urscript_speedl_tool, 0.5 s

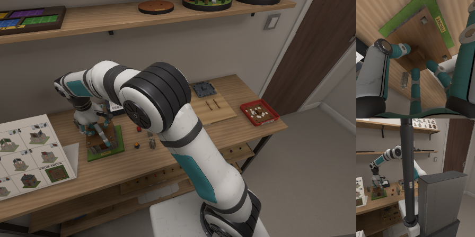R -363 586 447, -4 100 7, -93 -1 -36, 41, tips 0 -29 147, 110 -36 132, 17 23 147, -16 23 146, -113 -37 129. Base. Head -18 49. Camera 716, 0 76 65, 100 0 0

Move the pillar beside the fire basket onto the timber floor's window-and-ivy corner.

speedl(in_tool([0.072, -0.140, -0.013, -0.01, 0.05, -0.63]), a=5)
rq_move(193)
set_thumb([0.000, 0.002, 0.000])
set_index([0.002, 0.000, -0.002])
set_middle([-0.002, -0.002, 0.000])
set_ring([0.000, -0.002, 0.000])
set_little([0.000, 0.000, 0.000])
set_base([0.000, 0.000, 0.000])
set_head([0.00, 0.00])
